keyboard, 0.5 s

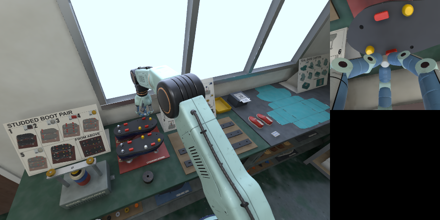R -118 580 589, 0 100 0, -91 0 41, 10, tips 0 -13 146, 11 6 146, -12 7 146. Base. Camera 767, 0 68 73, 100 0 0

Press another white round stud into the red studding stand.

> a46 f16 s5 x10 index 1 -1 0 middle -1 0 1
